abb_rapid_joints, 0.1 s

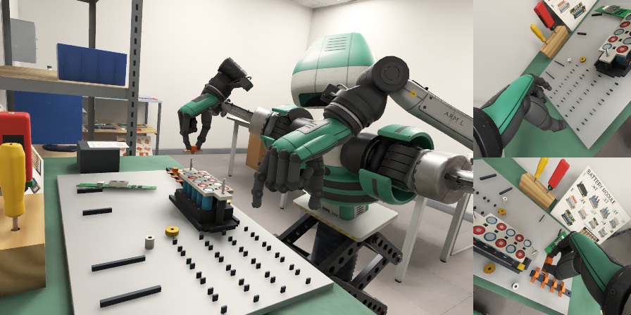R joints 126 50 -78 121 80 -94 69, 496 -115 146, -1 0 -100, 100 2 -1, 4, tips 15 33 124, 16 59 126, 6 45 63, -10 41 57, -22 42 51. L joints 127 78 -81 117 93 -79 21, 510 270 149, 1 1 -100, -94 34 0, 53, tips 16 -1 125, 15 -93 125, 6 -43 74, -10 -41 66, -22 -39 59. Torso joints 121. Base. Camera 821 587 313, -54 -81 -24, -84 52 13
T_ROB_R: MoveAbsJ [125.9,50.4,-78.1,121.5,79.5,-93.9,68.7], vmax, fine, tool0;
T_ROB_R: g_MoveTo 3.9;
T_ROB_R: Set_thumb [14.8,33.2,124.4];
T_ROB_R: Set_index [16.0,59.1,125.8];
T_ROB_R: Set_middle [6.4,45.1,62.7];
T_ROB_R: Set_ring [-9.9,41.3,56.5];
T_ROB_R: Set_little [-21.7,41.6,51.3];
T_ROB_L: MoveAbsJ [127.4,77.7,-81.1,116.6,93.3,-78.9,21.2], vmax, fine, tool0;
T_ROB_L: g_MoveTo 52.9;
T_ROB_L: Set_thumb [15.6,-0.5,124.5];
T_ROB_L: Set_index [15.3,-93.4,125.4];
T_ROB_L: Set_middle [6.3,-43.3,74.4];
T_ROB_L: Set_ring [-9.6,-40.6,66.2];
T_ROB_L: Set_little [-21.6,-38.8,59.4];
Set_torso [120.7];
Set_base [0.0,0.0,0.0];

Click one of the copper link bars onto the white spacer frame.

T_ROB_R: MoveAbsJ [129.7,37.9,-79.4,114.2,80.5,-95.5,74.0], vmax, fine, tool0;
T_ROB_R: g_MoveTo 0.0;
T_ROB_R: Set_thumb [15.8,44.3,120.5];
T_ROB_R: Set_index [17.8,46.8,121.8];
T_ROB_R: Set_middle [6.4,44.6,63.3];
T_ROB_R: Set_ring [-9.9,42.3,56.1];
T_ROB_R: Set_little [-21.3,41.6,51.1];
T_ROB_L: MoveAbsJ [127.8,77.7,-80.8,116.5,93.6,-79.3,21.2], vmax, fine, tool0;
T_ROB_L: g_MoveTo 53.4;
T_ROB_L: Set_thumb [15.7,-1.1,124.5];
T_ROB_L: Set_index [15.4,-93.9,125.3];
T_ROB_L: Set_middle [6.3,-43.3,74.5];
T_ROB_L: Set_ring [-9.6,-40.6,65.9];
T_ROB_L: Set_little [-21.1,-39.1,59.5];
Set_torso [118.3];
